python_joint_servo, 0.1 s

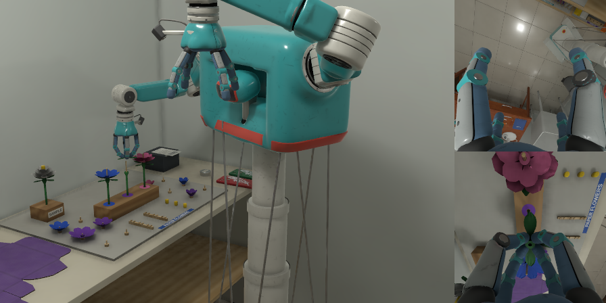R joints -30 56 16 117 57 -89 -65, 205 -542 1008, 1 -2 -100, 34 94 -1, 11, tips 0 -11 123, 11 0 122, 0 13 122, -13 0 123. L joints 89 72 -55 99 -71 111 -38, 424 313 1394, 0 0 -100, 0 -100 0, 126, tips 0 73 123, 73 0 123, 0 -73 123, -73 0 123. Torso joints 672. Base. Camera 1009 1225 1590, -55 -78 -29, -82 57 0
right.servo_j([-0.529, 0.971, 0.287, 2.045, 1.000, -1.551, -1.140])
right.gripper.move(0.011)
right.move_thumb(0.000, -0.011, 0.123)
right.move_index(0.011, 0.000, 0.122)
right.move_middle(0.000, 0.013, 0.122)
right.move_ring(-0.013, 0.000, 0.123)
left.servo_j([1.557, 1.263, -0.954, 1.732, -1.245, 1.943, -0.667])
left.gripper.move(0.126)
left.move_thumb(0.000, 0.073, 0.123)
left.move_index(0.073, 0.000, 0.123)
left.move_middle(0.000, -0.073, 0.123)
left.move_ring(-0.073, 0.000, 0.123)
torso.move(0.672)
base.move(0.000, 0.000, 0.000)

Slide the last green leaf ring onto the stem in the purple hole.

right.servo_j([-0.519, 0.962, 0.264, 2.011, 0.982, -1.525, -1.158])
right.gripper.move(0.000)
right.move_thumb(0.000, -0.008, 0.122)
right.move_index(0.008, 0.000, 0.120)
right.move_middle(0.000, 0.010, 0.121)
right.move_ring(-0.008, 0.000, 0.122)
